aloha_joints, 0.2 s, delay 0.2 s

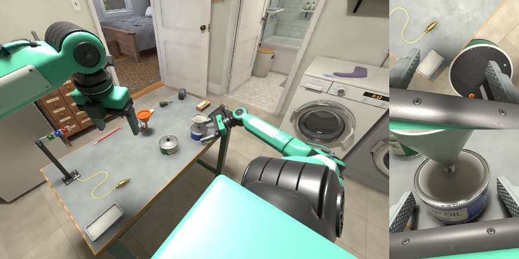R joints -27 55 29 88 122 -61 100, 474 -588 25, 67 60 -43, 67 -74 1, 110. L joints 100 -7 -76 84 93 -97 32, 479 -205 308, 9 -11 -99, -87 -50 -2, 88. Torso joints 598. Camera 107 -70 597, 47 -59 -66, -78 -63 0
[1.742, -0.125, -1.334, 1.467, 1.623, -1.696, 0.559, 0.80, -0.464, 0.952, 0.504, 1.537, 2.125, -1.070, 1.740, 1.00, 0.598]

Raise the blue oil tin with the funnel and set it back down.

[1.742, -0.125, -1.334, 1.466, 1.623, -1.695, 0.558, 0.80, -0.598, 0.953, 0.721, 1.544, 2.161, -1.193, 1.754, 1.00, 0.598]
